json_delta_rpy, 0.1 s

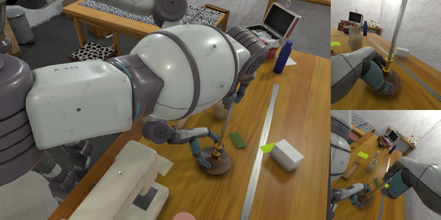R 738 -7 1116, 2 -1 -100, 35 94 0, 21, tips 21 37 153, 30 80 155, 6 77 154. L 733 -7 820, 68 -26 -69, -48 -86 -15, 65, tips 24 -16 154, 30 -100 155, 5 -103 155. Base. Camera 657 -584 1602, -14 70 -70, 97 23 3

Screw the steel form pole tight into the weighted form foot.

{"right": {"position": {"x": 0.0, "y": -1.5, "z": 0.0}, "rotation": {"roll": -0.2, "pitch": 0.0, "yaw": 7.7}, "grip": 0.20}}
